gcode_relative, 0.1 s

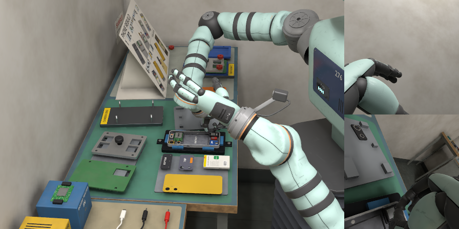R 319 -271 30, 0 -1 -100, -97 -23 0, 0, tips 15 32 91, 16 43 92, 5 37 62. L 482 127 452, 16 -97 17, -89 -22 -39, 81, tips 13 10 103, 18 -89 104, 3 -89 105. Base. Camera 684 901 872, -16 -83 -53, -98 22 -4

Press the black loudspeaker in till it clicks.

T1 G91 G1 X0.7 Y0.0 Z-4.6 A-0.2 B-0.1 C-0.3 S0.0
T1 M100 (thumb) 0.0 1.1 0.8
